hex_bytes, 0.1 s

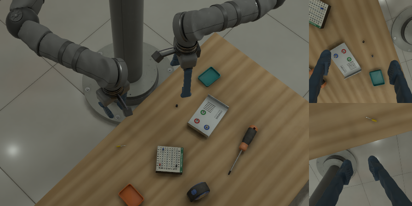R -85 1335 611, 0 100 1, -76 1 -65, 31. L 128 1252 688, -1 99 -10, -24 10 97, 112. Camera 1460, 3 90 43, 100 -3 0

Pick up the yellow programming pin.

88080F8558008029DECF983C79D83B8168026D718C
